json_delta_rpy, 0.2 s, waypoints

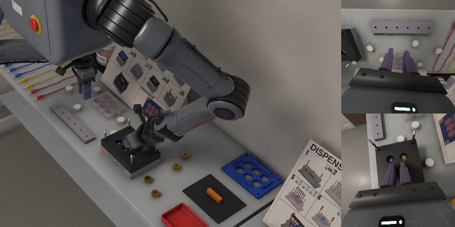R 214 -13 71, 0 66 -75, 100 0 0, 16. L 201 238 131, 0 0 -100, 17 99 0, 29. Base. Camera -609 -1149 1381, 51 58 -64, 77 -63 4

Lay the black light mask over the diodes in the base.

{"right": {"position": {"x": 0.0, "y": 0.0, "z": 0.1}, "rotation": {"roll": -0.2, "pitch": -0.2, "yaw": 0.0}, "grip": 0.30}, "left": {"position": {"x": 0.0, "y": 0.2, "z": 0.3}}, "base": {"forward": -0.2, "left": 0.1, "turn_left": 0.0}}
